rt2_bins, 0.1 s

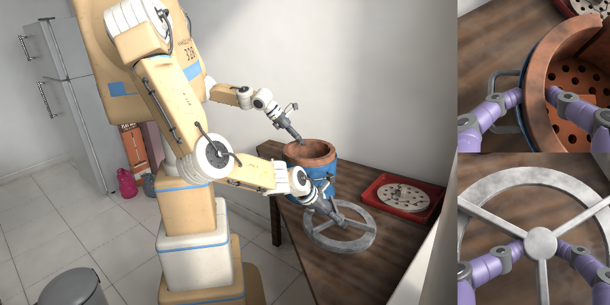R 464 -220 96, 61 20 -77, 31 -95 0, 24, tips 0 -16 142, 0 25 147. L 463 160 182, 60 -13 -79, 3 -98 18, 18, tips 0 18 146, 0 -16 146. Base. Camera 176 -908 682, -1 90 -43, 99 -5 -11

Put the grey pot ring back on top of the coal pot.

0 128 130 147 128 129 136 237 128 128 128 128 128 128 128 128 135 129 127 127 146 128 131 128 128 122 128 128 128 128
